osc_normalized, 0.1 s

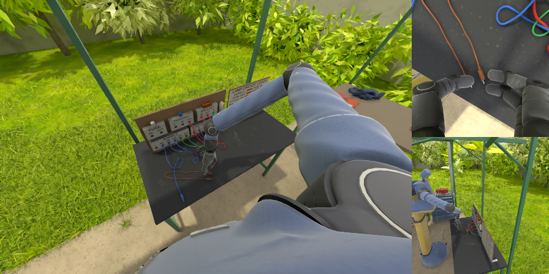R 539 -228 55, -6 9 -99, 59 -80 -11, 24, tips 0 -24 159, 15 23 160, -15 22 160. Base. Head -23 49. Camera 129 -40 914, 60 -26 -76, -40 -92 0

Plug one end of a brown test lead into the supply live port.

[-0.009, -0.010, -0.020, 0.000, 0.002, 0.054, 0.68, 0.000, 0.000, 0.000, 0.000, 0.000, 0.000, 0.000, 0.000, 0.000, 0.000, 0.000, 0.000, 0.000, 0.000]
